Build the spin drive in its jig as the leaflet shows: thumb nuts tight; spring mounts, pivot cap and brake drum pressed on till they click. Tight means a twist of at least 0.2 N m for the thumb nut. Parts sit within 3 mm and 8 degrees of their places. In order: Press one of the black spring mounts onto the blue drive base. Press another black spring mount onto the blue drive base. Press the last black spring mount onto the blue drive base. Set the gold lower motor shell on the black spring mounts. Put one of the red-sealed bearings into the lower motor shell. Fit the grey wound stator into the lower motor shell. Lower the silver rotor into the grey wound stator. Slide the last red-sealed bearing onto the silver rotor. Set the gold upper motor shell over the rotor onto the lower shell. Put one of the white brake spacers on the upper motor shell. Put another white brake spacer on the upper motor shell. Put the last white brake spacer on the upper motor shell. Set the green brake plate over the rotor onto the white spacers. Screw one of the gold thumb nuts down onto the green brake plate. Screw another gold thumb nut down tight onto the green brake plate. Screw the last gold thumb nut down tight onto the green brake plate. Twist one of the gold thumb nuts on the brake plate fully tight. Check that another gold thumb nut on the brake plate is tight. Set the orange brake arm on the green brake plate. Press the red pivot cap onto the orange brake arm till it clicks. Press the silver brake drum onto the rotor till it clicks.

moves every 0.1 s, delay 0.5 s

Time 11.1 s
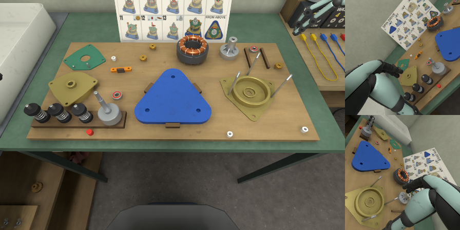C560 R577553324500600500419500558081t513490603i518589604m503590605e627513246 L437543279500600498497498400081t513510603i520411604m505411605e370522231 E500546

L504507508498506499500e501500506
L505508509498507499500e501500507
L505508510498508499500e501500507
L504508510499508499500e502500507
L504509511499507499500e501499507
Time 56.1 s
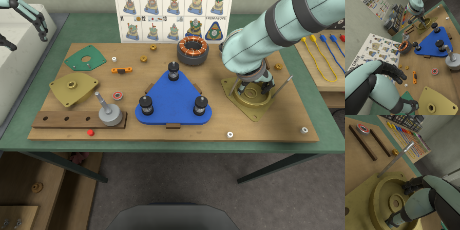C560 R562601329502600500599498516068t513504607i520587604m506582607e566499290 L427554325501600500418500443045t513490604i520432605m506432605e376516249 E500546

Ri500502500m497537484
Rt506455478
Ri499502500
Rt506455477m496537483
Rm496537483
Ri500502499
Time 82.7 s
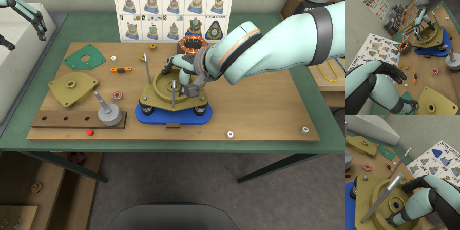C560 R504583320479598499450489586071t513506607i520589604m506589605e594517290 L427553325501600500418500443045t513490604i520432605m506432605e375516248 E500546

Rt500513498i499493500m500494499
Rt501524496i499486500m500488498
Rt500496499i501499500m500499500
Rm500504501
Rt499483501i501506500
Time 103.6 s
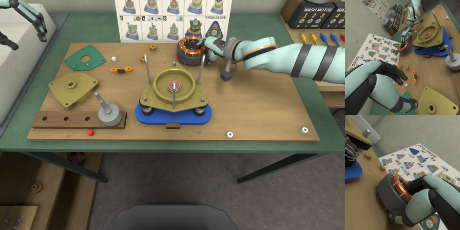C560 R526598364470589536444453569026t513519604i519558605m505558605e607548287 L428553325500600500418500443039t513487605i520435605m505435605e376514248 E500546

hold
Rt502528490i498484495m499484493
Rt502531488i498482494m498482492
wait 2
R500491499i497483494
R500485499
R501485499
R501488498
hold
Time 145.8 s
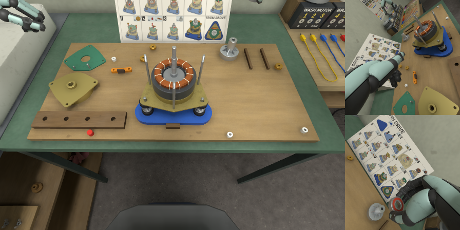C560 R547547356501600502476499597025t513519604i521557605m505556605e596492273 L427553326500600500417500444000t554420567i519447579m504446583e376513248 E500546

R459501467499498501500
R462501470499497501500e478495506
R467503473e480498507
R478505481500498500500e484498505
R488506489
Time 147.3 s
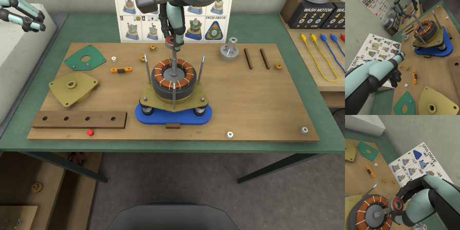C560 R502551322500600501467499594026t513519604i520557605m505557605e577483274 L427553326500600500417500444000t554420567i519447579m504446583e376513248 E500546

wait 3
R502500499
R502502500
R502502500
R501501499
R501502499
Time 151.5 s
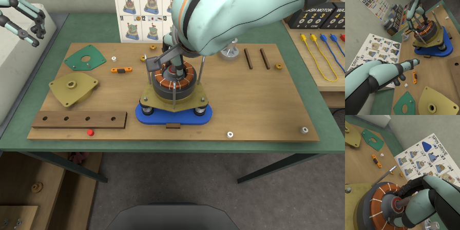C560 R503570322503600502467499594039t513513604i520565605m505565605e572489282 L427553326500600500417500444011t561456592i519429604m504435597e376513248 E500546

hold
R501491499 L501506500500496500500t499496501i500501500m500502500
R501482499 L500515502500490500500t500488501i500507501m500507500
R500471498 L498525504500483500500t500483501i500512501m500512500
R501462498 L497534506500477500500i500509500m500512500
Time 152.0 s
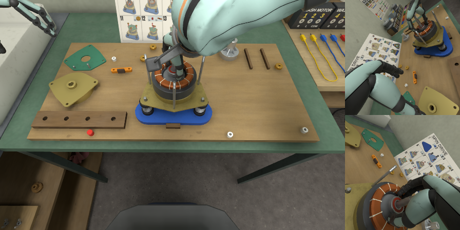C560 R503570322503600502467499594039t513513604i520565605m505565605e572489282 L427553326500600500417500444081t515510603i520412605m505410605e376513248 E500546

R506461499500499500500 L497543508501473500500t500488500m500512500
R513466500500497500500 L498547509501470501500t500494500i500506499m500512500
R530481501500493500500e533504489 L498544509501471501500t500493500i500509499m500512500e506500516
R547495501499489500500 L499539508501475500500t500494500i500510500m500505500e507499519
R555500500499488500500 L500528505501482500500t500496500i500504500m500505500
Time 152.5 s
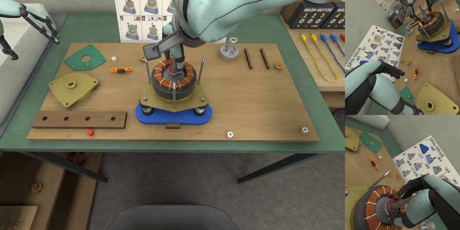C560 R503563322503600502467499594039t513513604i520565605m505565605e574486278 L427561327500600499427500432070t513500604i520419607m505416605e376515248 E500546

R555501500499488500500 L500518503501488500500t500501500m500501500
R554502500499487500500 L500508501501493500500t500493499i500503499m500505499
R553502500499487500500 Lt500499500i500503500m500501500
R554501501499488500500 Lt500494499i500504499m500504499
R555501501499488500500 Lt500502500i500501500m500499500
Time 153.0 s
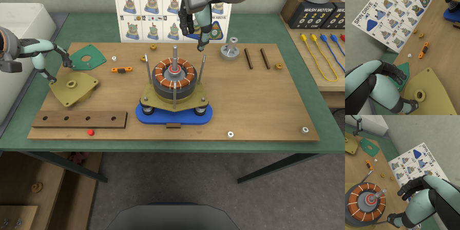C560 R515550323502600502457499590039t513513604i520565605m505565605e591487271 L425585332500600499470499405042t513488604i520432605m505434605e377516253 E500546

R554502501499487500500 L500499499
R553501501499488499500
R549501501499489499500
R543501500499490500500 L500498499
R532501500499492500500
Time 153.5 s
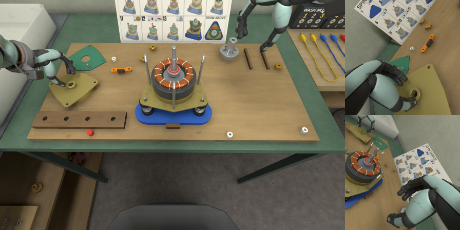C560 R544552323500600502437499578039t513513604i520565605m505565605e617503259 L424590333500600500481500402034t513483604i520436605m505437605e378517256 E500546

R521500500499495499500
R510499500
hold
hold
hold
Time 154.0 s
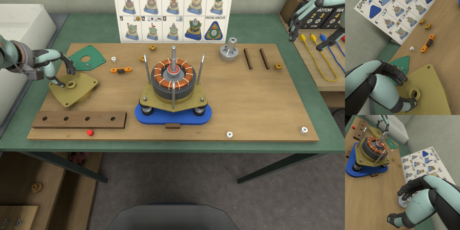C560 R572553324500600501421499562039t513513604i520565605m505565605e627514247 L424590334500600500481500402036t513485604i520437605m505436605e377517256 E500546

hold
hold
R499499499
hold
hold
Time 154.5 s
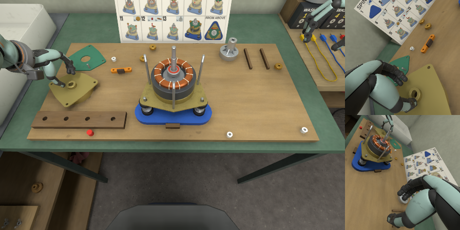C560 R578553324500600500419500558039t513513604i520565605m505565605e627515246 L424590334500600500481500402036t513485604i520437605m505436605e378517256 E500546

hold
L500505499
L499511498
R499498499 L499514498
L500512499
L500507499
hold
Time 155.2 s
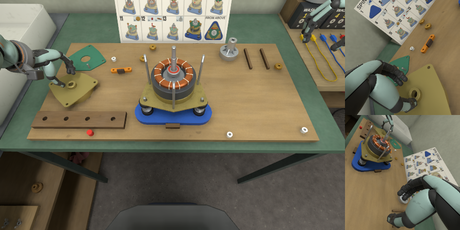C560 R577553324500600500419500558039t513513604i520565605m505565605e627515246 L424591334500600500481500402036t513485604i520437605m505436605e377517256 E500546

hold
Lt500498500i501502500m500502500
Lt500496500i500504500m500504500
Li500504500
Lt500496500i500504500m500504500
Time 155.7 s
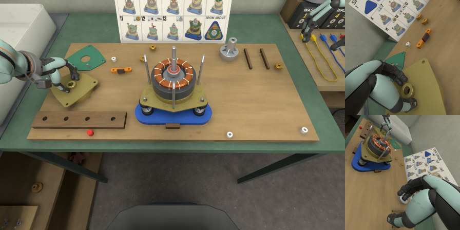C560 R577553324500600500419501558039t513513604i520565605m505565605e627515246 L424597333500600500481500402036t513485604i520437605m505436605e378519259 E500546

Lt500497500i500504500m500504500
Lt500497500i500504500m500504500
Lt500496500i500504500m500504500
Li500504500m500504500
Lt500496500i500499500m500499500
Li500501499m500501499
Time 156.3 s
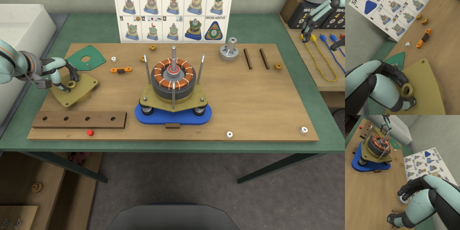C560 R577553324500600500419500558039t513513604i520565605m505565605e627515246 L424597333500600500481500402028t513482604i520441605m505441605e378519259 E500546

Lt501488497i499505498m500505498
Lt502482495i499510498m500509497
Lt502481494i499510498m500510497
Lt502481494i499510497
Li498510497m500510497
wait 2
L500492499
L500484499
L501472499
L501461498
L503454498500501500500
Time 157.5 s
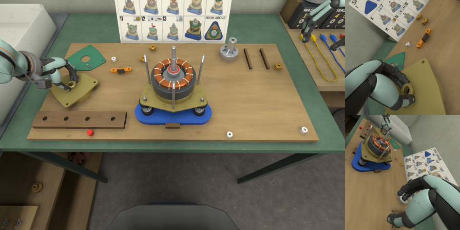C560 R577553324500600500419501558039t513513604i520565605m505565605e627515246 L424597333500600500481500402020t513478604i520446605m506445605e378519259 E500546

L505450498
L508448498e504486495
L511448498
L516449497500501501500
L521452496
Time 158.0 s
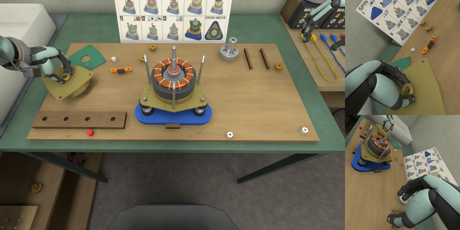C560 R577553324500600500419501558039t513513604i520565605m505565605e627514246 L424586333500600500481500402020t513478604i520446605m506445605e377517254 E500546

L528457496
L535463495500501500500
L542472493e521477516
L546481492500501500500e525476517
Re498497501 L548489492500501500500e527478519
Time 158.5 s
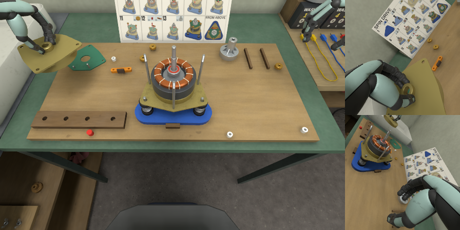C560 R577553324500600500419501558039t513513604i520565605m505565605e627514246 L430559332500600500480500402020t513478604i520446605m506445605e378510251 E500546

L549494492500501499500e529480520
L550496492500502499500e532480520
L550498491e535482519
L550499491e537484518
L549499492500501499500e539486517
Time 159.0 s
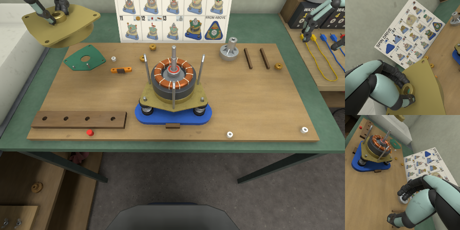C560 R577553324501600500419501558039t513513604i520565605m505565605e627514246 L450542329499600500478500402020t513478604i520446605m506445605e388498258 E500546

L549500492500502499500e541487516
L548503492
L540508493501501499500
L530513495
L515514497
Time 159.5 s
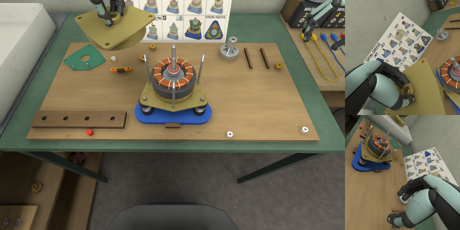C560 R577553324500600500419501558039t513513604i520565605m505565605e627514246 L478541325499600500477500403020t513478604i520446605m506445605e406487267 E500546

L503513498
L498507499
L498501499
hold
hold
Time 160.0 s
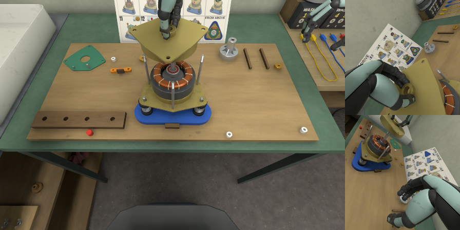C560 R577553324500600500419500558039t513513604i520565605m505565605e627514246 L501546322499600500475500403020t513478604i520446605m506445605e426483275 E500546

hold
Lm499510495
L498498499
L497498499
hold
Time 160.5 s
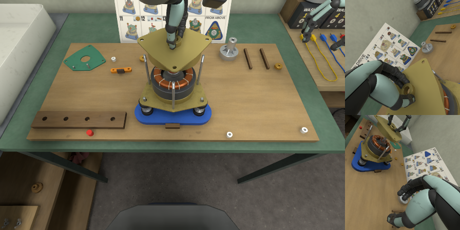C560 R577553324500600500419500558039t513513604i520565605m505565605e627514246 L503550322500600500475500403020t513478604i520446605m506445605e428484276 E500546

hold
hold
L499504499500502499500
L499510499500504498500
L499512499
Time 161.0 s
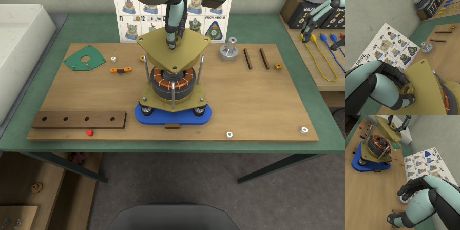C560 R577553324500600500419500558039t513513604i520565605m505565605e627514246 L502550322500600500475500403020t513478604i520446605m505445605e428484276 E500546

L499511499
L499506498
hold
hold
hold
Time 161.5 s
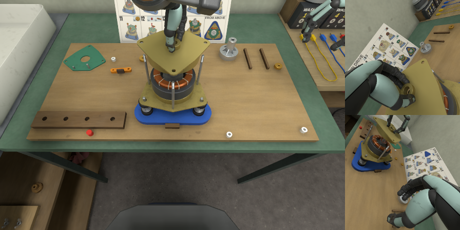C560 R577553324500600500419500558039t513513604i520565605m505565605e627514246 L502553322501600500472501404020t513478604i520446605m505445605e426486277 E500546

L499502499
L499506500
L499506499
L499504499
L499503499
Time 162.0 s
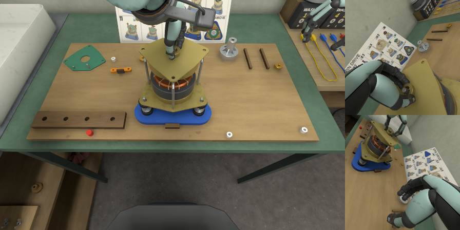C560 R577553324500600500419500558039t513513604i520565605m505565605e627514246 L502557322502600500471501404020t513478604i520446605m505445605e427487279 E500546

L499502498
Lt500481494i499509497m500509496
L499499499
hold
hold
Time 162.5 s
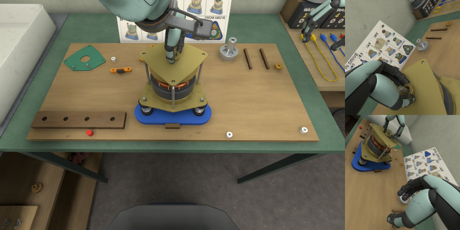C560 R577553324500600500419500558039t513513604i520565605m505565605e627514246 L502560322502600500471501404020t513478604i520446605m505445605e427488280 E500546

L499502499
L498506499500500499500
L498508499
L499509499499499499500
L499509498
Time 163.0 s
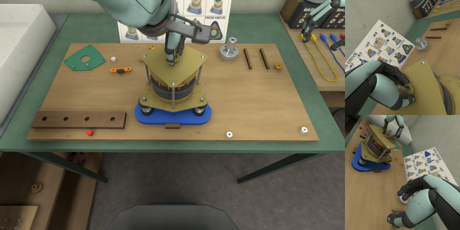C560 R577553324500600500419500558039t513513604i520565605m505565605e627514246 L502561322502600500471501404020t513478604i520446605m505445605e428488280 E500546

L499508499t500485496i499507498m500507497
L499503499t500495499i500502499m500503499
Lt500501500i500499500m500499500
L499501499t500501500i500498500m500499500
Lt500502500i500498500m500498500
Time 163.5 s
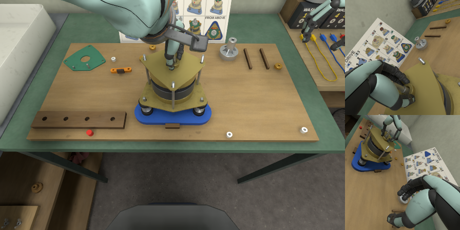C560 R577553324500600500419500558039t513513604i520565605m505565605e627514246 L502565322503600499472500404020t513478604i520446605m505445605e428490282 E500546

Lt500502500i500497500m500497500
Lt500506500i500494500m500494500
Lt500509500i499492500m500491500
Lt500510501m500490501
Lm501492501
Lt500507500i500497500m501494501
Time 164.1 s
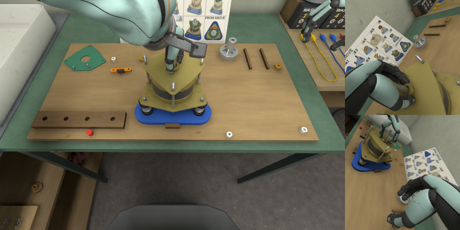C560 R577553324500600500419500558039t513513604i520565605m505565605e627514246 L502567323503600499472500404023t513479604i521444605m505443605e428491283 E500546

L498499499t500505500i500499500
L499497499
L499497499t500498500m500499500
Lt501490499i500503500m499504499
Lt501482498i499507500m499508499
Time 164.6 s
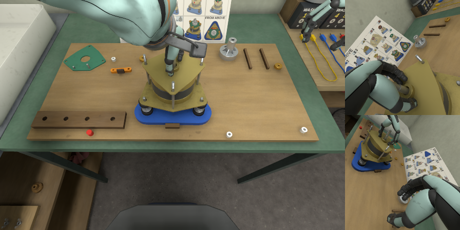C560 R577553324500600500419500558039t513513604i520565605m505565605e627514246 L502567323503600499472500404038t513486604i520436605m505434605e428491283 E500546

Lt500498500i500500501m500503500
L499497499t499505501i500497500m500500501
L499491499t499509501
L499483499t500505501
L499473498e498490490
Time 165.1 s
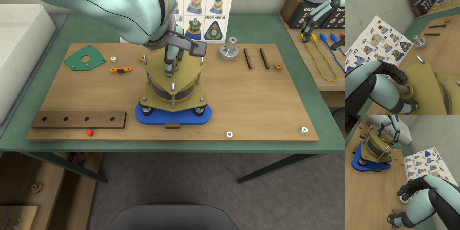C560 R577553324500600500419500558039t513513604i520565605m505565605e627514246 L502567322503600499472500404042t513488604i520435605m506432605e428491283 E500546

L497467499t500496500i500502500m500503500
L489474507t500493500i500505501m500505500
L478486517500501500500m500505500
L469499525t500494500i500505500m500505500
L463508530501501501500t500497499i500502499m500501499
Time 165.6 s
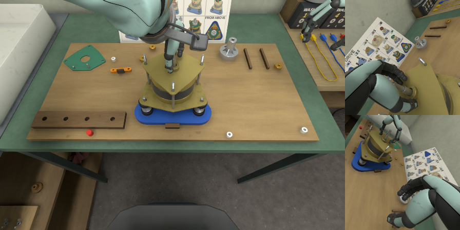C560 R577553324500600500419500558039t513513604i520565605m505565605e627514246 L502563322503600499472500404040t512487605i520435605m505435605e427490281 E500546

L461513531501502501500t501491498i500505499m500505499
L461514530t500497500i500502500m500501500
L462515529501501501500t501492498i500505499m500504499
L463517529501501501500t499503501i500500501m500500501
L463520529501501500500e487520505
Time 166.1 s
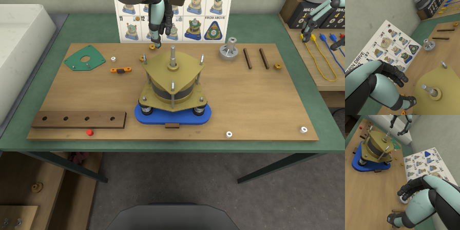C560 R577553324500600500419500558039t513513604i520565605m505565605e627514246 L494554330503600499471500404029t513481605i520439606m505440605e419490279 E500546

L464522529501501500500t499505501i500498501
L466525527501501501500
L468528526501501501500
L470533523
L474536520501501500500
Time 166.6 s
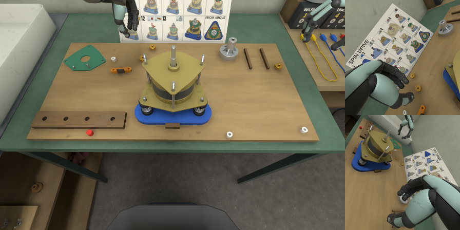C560 R577553324500600500419500558039t513513604i520565605m505565605e627514246 L473563347501600500468500405017t513474603i520444605m505444604e406502281 E500546

L481536515
L488534509501501500500
L494527504
L498518501
L499508499500500500500e505504505
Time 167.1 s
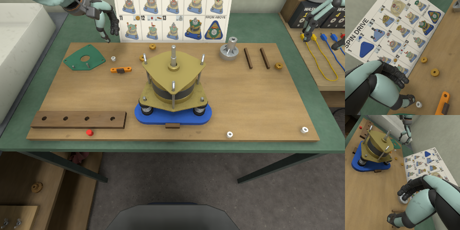C560 R577553324500600500419500558039t513513604i520565605m505565605e627514246 L455578362501600500466500406023t512479604i520443606m505443606e401514284 E500546

hold
hold
hold
hold
hold
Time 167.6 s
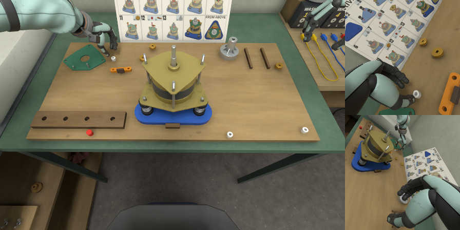C560 R577553324500600500419500558039t513513604i520565605m505565605e627514246 L449595367501600501465501406023t512479604i520443606m505443606e401524288 E500546

L501499498
hold
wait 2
L500504498
L500510498500500501500
L499513499
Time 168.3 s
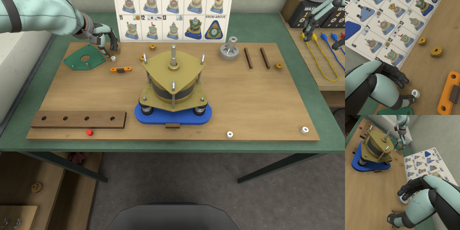C561 R577553324500600500419500558039t513513604i520565605m505565605e627514246 L449596367500600500465501406023t512479604i520443606m505443606e402523288 E500546

L499511499
L500506498
L500501498
hold
Lt500497500i500505500m500503500
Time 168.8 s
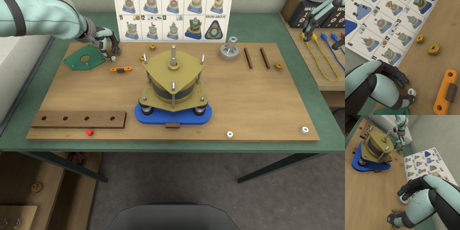C560 R577553324500600500419500558039t513513604i520565605m505565605e627514246 L449599367500600500465500406023t512479604i520443606m505443606e402524289 E500546

Lt500494500i500507500m500506500
Li500507500
Lt500495500i500507499m500506499
Lt500496500i500507499m500506499
Lt500496500i500506500m500505500
Lt500498499i500501499m500500499
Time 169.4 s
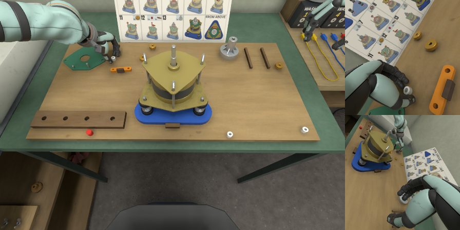C560 R577553324500600500419500558039t513513604i520565605m505565605e627514246 L449602367500600500465500406022t512478604i520443606m505443606e402526290 E500546

Lt501493498i499502499m500501499
Lt501489496i499503498m500503498
Lt501488496i499504498m500505498
Li499506498m500506498
hold
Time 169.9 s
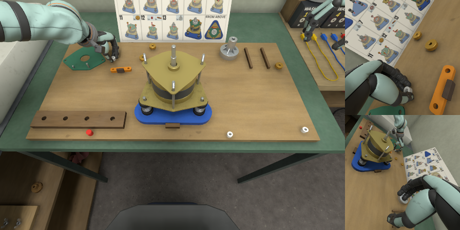C561 R577553324500600500419500558039t513513604i520565605m505565605e627514246 L449602367500600500465500406009t512473605i520453606m505451606e402526289 E500546

Lt502491497
Lm499506497
Lt502494499i499504499m499505498
L500497499
L500491499m500504498
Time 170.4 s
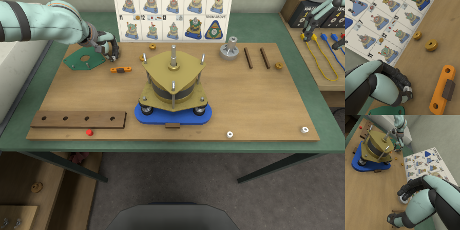C561 R577553324500600500419500558039t513513604i520565605m505565605e627514246 L449602367500600500465500406007t512471604i520452605m506450605e402526289 E500546

L500483499t501492498
L500472498
L500461497
L502453496
L503448494e501478492
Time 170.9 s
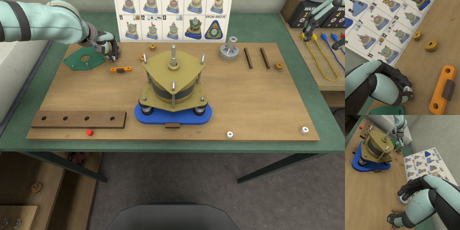C561 R577553324500600500419500558039t513513604i520565605m505565605e627514246 L449601367500600500465500406007t513472604i521453606m505451605e402526289 E500546

L506447492t501491497e502475490
L509448489t501490497i498505498
L513451484t501489496m500504498
L518456478i498506497m500505498
L524467471t502490497
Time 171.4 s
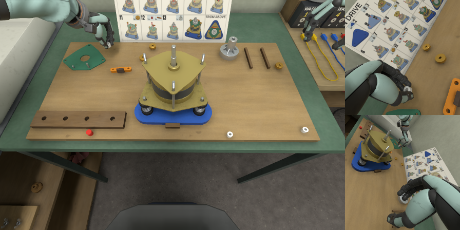C561 R577553324500600500419500558039t513513604i520565605m505565605e627514246 L449585366500600501465500406007t513472605i521453606m505451605e401519286 E500546

L530478464i499506498
L533488461
L534496460e510483495
L535500459
L535501460
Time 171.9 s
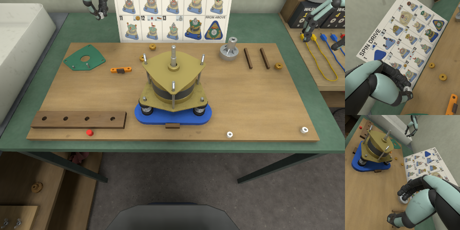C560 R577553324500600500419500558039t513513604i520565605m505565605e627514246 L456558359500600501465501406007t512471604i520453605m505451605e401506280 E500546

L531504464
L526506469
L517509479
L508510489
L502507495
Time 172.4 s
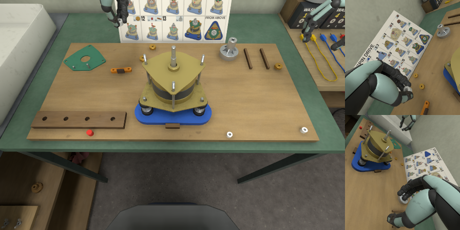C560 R577553324500600500419500558039t513513604i520565605m505565605e627514246 L474553339499600501465501406007t513471604i520453605m505451605e404496275 E500546

hold
hold
hold
hold
hold
